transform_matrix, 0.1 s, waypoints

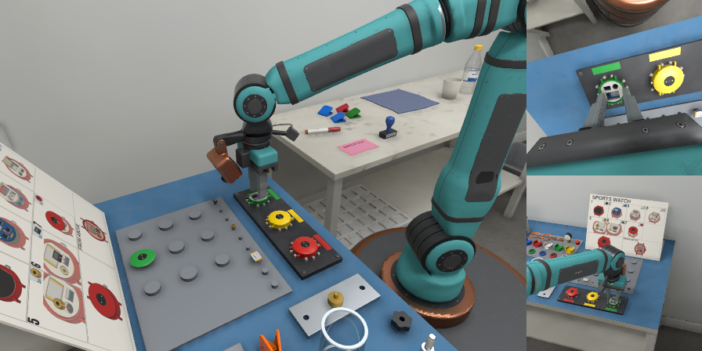R 535 -122 845, 0 0 -100, -20 98 0, 30. Camera 707 527 1302, -23 -82 -53, -96 29 -3
matrix: -0.980 -0.197 0.004 0.535 -0.197 0.980 0.002 -0.122 -0.004 0.001 -1.000 0.845; gripper: 0.030

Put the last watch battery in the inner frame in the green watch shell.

matrix: -0.980 -0.198 0.005 0.554 -0.198 0.980 0.000 -0.062 -0.005 -0.001 -1.000 0.862
